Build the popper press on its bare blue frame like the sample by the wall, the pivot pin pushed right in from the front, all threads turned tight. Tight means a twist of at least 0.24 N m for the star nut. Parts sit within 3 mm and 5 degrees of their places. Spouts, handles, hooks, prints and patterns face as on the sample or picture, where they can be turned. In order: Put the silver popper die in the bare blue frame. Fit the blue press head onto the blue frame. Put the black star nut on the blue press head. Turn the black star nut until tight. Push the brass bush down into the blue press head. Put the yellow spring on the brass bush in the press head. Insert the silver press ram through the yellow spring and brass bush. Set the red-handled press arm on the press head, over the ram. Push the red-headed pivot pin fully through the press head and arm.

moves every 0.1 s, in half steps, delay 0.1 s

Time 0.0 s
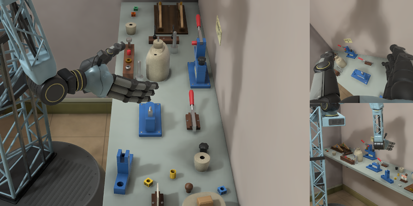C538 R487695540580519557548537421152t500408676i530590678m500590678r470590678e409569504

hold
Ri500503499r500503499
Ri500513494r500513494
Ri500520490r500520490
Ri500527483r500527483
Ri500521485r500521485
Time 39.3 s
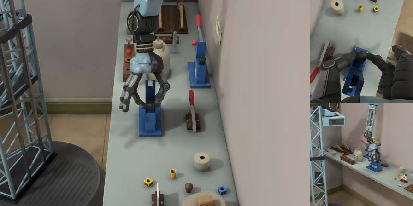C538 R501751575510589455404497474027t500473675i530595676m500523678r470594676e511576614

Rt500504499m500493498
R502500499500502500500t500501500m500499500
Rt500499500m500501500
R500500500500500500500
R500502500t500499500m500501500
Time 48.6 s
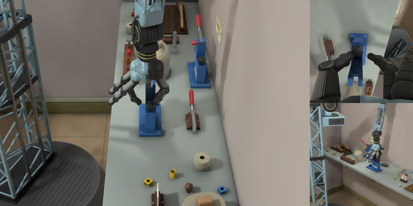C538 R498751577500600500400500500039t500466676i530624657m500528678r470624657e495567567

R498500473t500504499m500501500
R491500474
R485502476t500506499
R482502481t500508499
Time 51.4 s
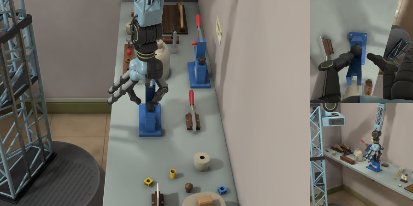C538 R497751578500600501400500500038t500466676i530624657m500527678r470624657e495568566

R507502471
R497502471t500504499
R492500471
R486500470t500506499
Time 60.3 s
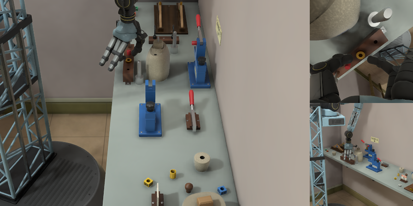C538 R478768676500600500429500429037t500465659i530626656m500526660r470621661e508589657

Rt500502500m500499500
Rt500508497i500498502m500490496r500500499
R499500498t500502500i500501499m500501500r500503498
R497502500t500501500i500501499m500503501r500504496
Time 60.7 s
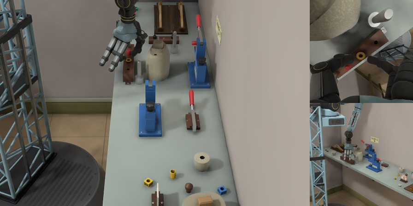C538 R478768676500600500429500429034t500468658i530624658m500526660r470622659e508589657

R497506503t500499501r500505496
R500510503r500504496
R500510503i500502498r500503497
R498510501r500501499
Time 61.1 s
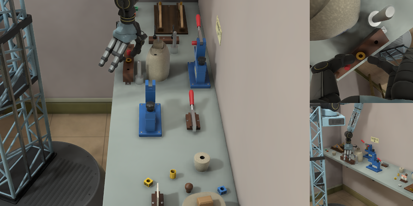C538 R478769676500600500429500429032t500471658i530623659m500527660r470624658e508591658

R500510500
R500510500
R500510500
R500510500
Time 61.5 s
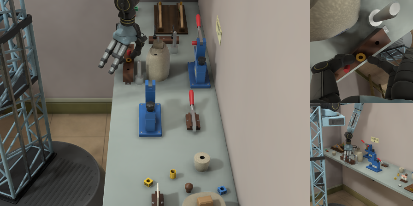C538 R478772676500600500429500429033t500471658i530623659m500527660r470625657e508593658

R500510500
R500510500
R500500500
Rt500500501m500500501
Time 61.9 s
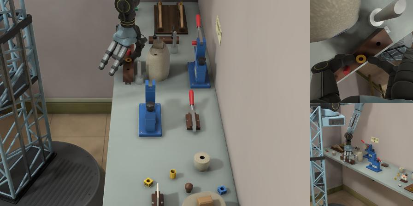C538 R478773676500600500429500429033t500471657i530623659m500527659r470625657e509595657

hold
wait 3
Ri500502498
Rt500504500m500496500
R499502498500502500500t500505500m500495500
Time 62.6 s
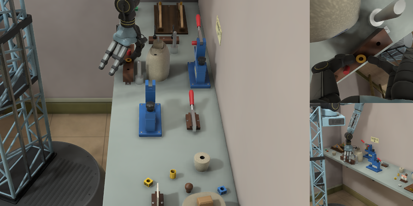C538 R478773676500600500429500429033t500471658i530622659m500527660r470625657e509595657

Rm500495500
R499500498500500500500t500503500m500495500
Rt500498500m500495500
R500502500t500499499i500502498m500498499r500499501
Rt500501499i500499501m500496498r500494505
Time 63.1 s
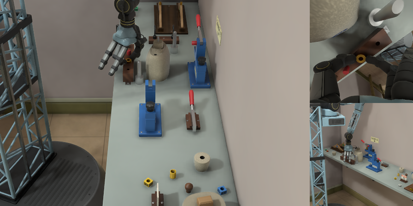C538 R478773676500600500429500430024t500474658i530622660m500521660r470625657e509595657

Rt500503499i500494505r500493506
Rt500504499i500492507m500495498r500492506
Rt500504499i500491507r500492506
R500500500t500504499i500493505r500492506
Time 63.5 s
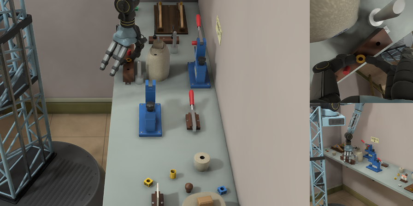C538 R478773676500600500429500430022t500474657i530615665m500520660r470617664e509595657

R500492500i500495503m500495498r500492505
R500482500i500497502r500492505
R500474500t500504499i500496502r500492505
R500472500i500495503m500494498r500492505
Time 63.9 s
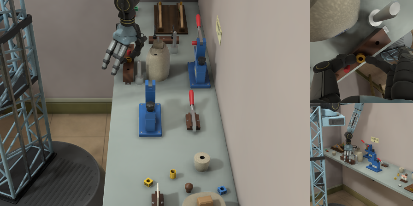C538 R478771676500600500429500430022t500475657i530609670m500520660r470607670e509593657

R497470500r500492504
R492472499i500495503
R482470491500504500500r500496502
R469464478500506500500r500496502
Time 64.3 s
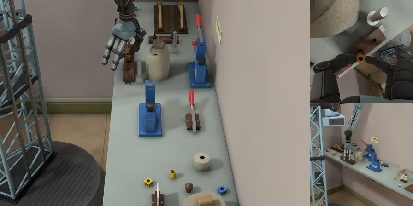C538 R477765676500600500429500430022t500475658i530603673m500520660r470598675e508587656

R471462454500510500500
R480460428500514500500e513478417
R496462410500518500500e512472400
R510468402500518500500
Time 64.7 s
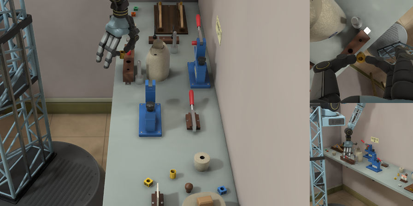C538 R472757665501600500423501436022t500475658i530601674m500520660r470595677e510582644

R519474400498518501500
R524476400498518501500
R528480402501516502500
R533482401500516500500
